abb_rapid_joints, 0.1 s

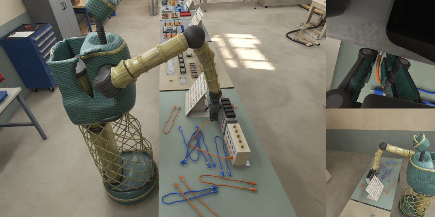R joints 117 -5 9 97 -25 -17 37, 751 -101 65, 7 -1 -100, -9 -100 1, 15. Torso joints 833. Base. Camera 307 -1196 1141, 4 76 -65, 99 -10 -5
MoveAbsJ [117.0,-4.9,9.1,97.4,-24.8,-17.3,37.0], vmax, fine, tool0;
g_MoveTo 14.6;
Set_torso [832.9];
Set_base [0.0,0.0,0.0];

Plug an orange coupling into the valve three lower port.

MoveAbsJ [116.8,-4.9,9.0,97.3,-24.8,-17.3,36.9], vmax, fine, tool0;
g_MoveTo 0.0;
